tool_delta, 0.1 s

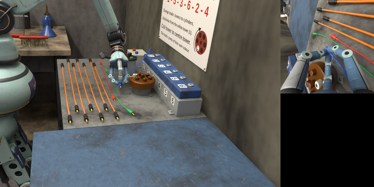R -49 490 1159, 16 63 -76, -5 77 63, 5, tips 0 -7 144, 14 0 146, -8 8 146. Base. Camera 552, 4 42 91, 100 -8 0

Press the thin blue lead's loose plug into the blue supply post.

R494478473497498515495t500501500i489501496m506493496 B500500500
